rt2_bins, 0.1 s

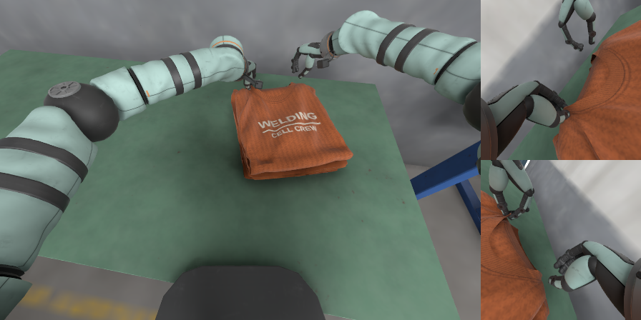R 748 -188 116, 15 10 -98, 83 52 18, 15, tips 13 26 104, 18 53 105, 3 53 105. L 710 -29 90, 19 -8 -98, -92 35 -20, 0, tips 14 -37 102, 18 -46 105, 3 -45 104. Base. Head 0 45. Camera 188 -1 470, 53 0 -85, 0 -100 0

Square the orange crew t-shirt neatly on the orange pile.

0 126 130 129 130 125 135 192 128 127 128 128 129 128 128 128 128 128 128 128 128 128 128 255 128 128 128 128 128 128 128 128 128 128 128 128 128 128
